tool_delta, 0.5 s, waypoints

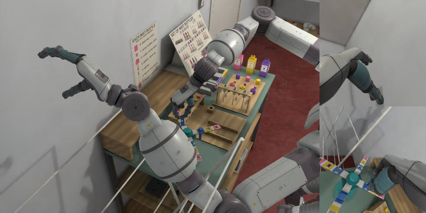R 75 897 972, 2 100 1, -97 2 -25, 5, tips 22 41 153, 23 77 155, 9 56 79. L -319 456 685, -97 18 16, 17 98 -10, 119, tips 21 14 152, 30 -130 154, 6 -130 154. Camera 1158, -2 65 76, 100 4 0

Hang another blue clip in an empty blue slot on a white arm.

R499498537500500500495t500509498i501491498m500499500 L500500500i500500500m500500500
